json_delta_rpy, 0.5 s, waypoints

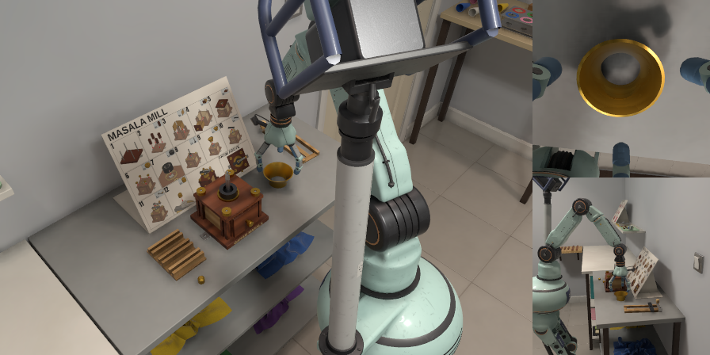R 434 -137 82, 0 0 -100, -33 -94 0, 107, tips 0 -62 147, 53 31 146, -54 31 147. Base. Camera -315 669 1049, 51 -52 -68, -70 -72 2

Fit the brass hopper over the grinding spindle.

{"arm": {"position": {"x": 0.6, "y": 0.5, "z": -29.2}, "rotation": {"roll": -0.3, "pitch": 0.1, "yaw": 0.0}, "grip": 0.65, "thumb": {"thumb_x": 0.0, "thumb_y": 3.6, "thumb_z": 0.0}, "index": {"index_x": -5.5, "index_y": -3.7, "index_z": 0.3}, "middle": {"middle_x": 6.4, "middle_y": -3.3, "middle_z": 0.4}}, "base": {"forward": 0.1, "left": 0.0, "turn_left": 0.0}}
